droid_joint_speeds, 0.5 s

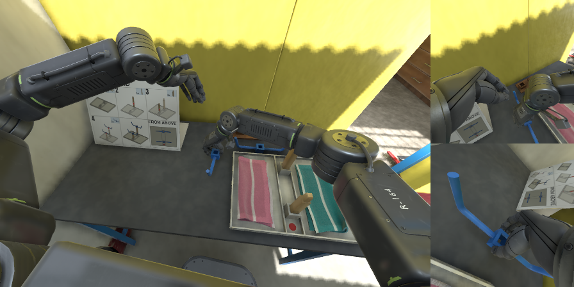R joints 77 5 -96 66 94 -56 -33, 518 88 72, 0 -20 -98, 0 98 -20, 30, tips 13 18 104, 17 60 105, 3 60 105, -11 59 102, -23 57 92. L joints 93 57 -78 118 73 -65 75, 522 131 327, 1 -43 -90, -100 -2 0, 0, tips 13 -37 105, 18 -45 106, 4 -42 105, -11 -42 102, -23 -44 92. Torso joints 743. Base. Camera 130 14 609, 63 12 -77, 19 -98 0

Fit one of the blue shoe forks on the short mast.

[0.00, 0.01, 0.01, 0.00, 0.01, 0.00, -0.02, 0.81, 0.000, 0.000, 0.000, 0.000, 0.000, 0.000, 0.000, 0.000, 0.000, 0.000, 0.000, 0.000, 0.000, 0.000, 0.000, 0.00, -0.03, -0.01, -0.01, -0.01, -0.01, 0.01, 1.00, 0.000, 0.000, 0.000, 0.000, 0.000, 0.000, 0.000, 0.000, 0.000, 0.000, 0.000, 0.000, 0.000, 0.000, 0.000, 0.000, -0.050, 0.211, -0.222]
